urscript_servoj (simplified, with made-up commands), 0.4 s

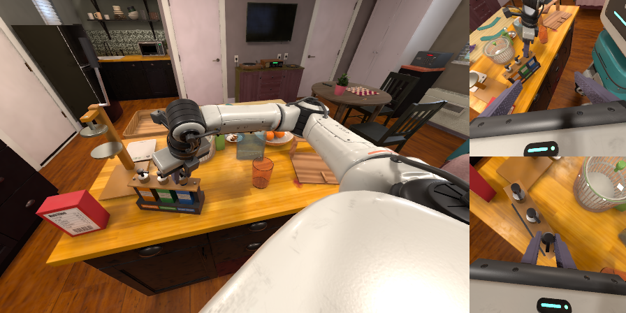R joints 81 44 -76 119 -116 91 70, 497 -162 164, 43 2 -90, 3 -100 0, 30. L joints 67 62 -34 117 -57 84 -30, 368 136 340, 2 -75 -66, -100 0 -3, 128. Torso joints 386. Base. Head -42 40. Camera 133 -57 531, 57 -52 -64, -67 -74 0
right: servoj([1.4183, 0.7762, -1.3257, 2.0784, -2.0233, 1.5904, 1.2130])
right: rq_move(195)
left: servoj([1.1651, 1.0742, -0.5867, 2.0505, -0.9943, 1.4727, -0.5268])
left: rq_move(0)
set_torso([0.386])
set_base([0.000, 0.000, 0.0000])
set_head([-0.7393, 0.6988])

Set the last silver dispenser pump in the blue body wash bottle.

right: servoj([1.4103, 0.7726, -1.3307, 2.0709, -2.0243, 1.5873, 1.2108])
right: rq_move(165)
set_head([-0.7380, 0.6992])
